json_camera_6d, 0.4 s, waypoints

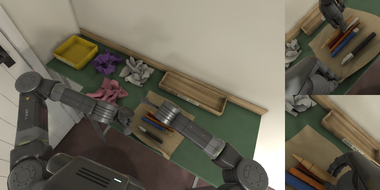R 105 113 797, -11 63 77, 51 -63 58, 16, tips 15 31 124, 24 62 125, 6 63 125, -10 42 56, -22 41 51. L -78 141 775, -13 65 75, -67 50 -55, 0, tips 17 -48 123, 25 -54 127, 5 -41 121, -10 -43 56, -22 -42 51. Base. Camera 775, 4 -52 -85
{"right": {"position": [0.105, 0.113, 0.797], "rotation": [-0.851, -0.461, 0.252, 0.514, -0.628, 0.584], "gripper": 0.016, "thumb": [0.015, 0.031, 0.124], "index": [0.024, 0.062, 0.125], "middle": [0.006, 0.063, 0.125], "ring": [-0.010, 0.042, 0.056], "little": [-0.022, 0.041, 0.051]}, "left": {"position": [-0.078, 0.141, 0.775], "rotation": [0.731, 0.571, -0.374, -0.671, 0.499, -0.548], "gripper": 0.000, "thumb": [0.017, -0.048, 0.123], "index": [0.025, -0.054, 0.127], "middle": [0.005, -0.041, 0.121], "ring": [-0.010, -0.043, 0.056], "little": [-0.022, -0.042, 0.051]}, "base": [0.000, 0.000, 0.000]}

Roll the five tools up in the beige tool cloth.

{"right": {"position": [0.099, 0.119, 0.797], "rotation": [-0.850, -0.462, 0.251, 0.511, -0.613, 0.602], "gripper": 0.002, "thumb": [0.016, 0.042, 0.121], "index": [0.023, 0.058, 0.123], "middle": [0.006, 0.058, 0.123], "ring": [-0.010, 0.042, 0.056], "little": [-0.021, 0.041, 0.051]}, "left": {"position": [-0.078, 0.141, 0.775], "rotation": [0.731, 0.571, -0.373, -0.670, 0.499, -0.549], "gripper": 0.000, "thumb": [0.017, -0.064, 0.116], "index": [0.021, -0.039, 0.121], "middle": [0.005, -0.038, 0.120], "ring": [-0.010, -0.043, 0.056], "little": [-0.021, -0.042, 0.051]}, "base": [0.000, 0.000, 0.000]}
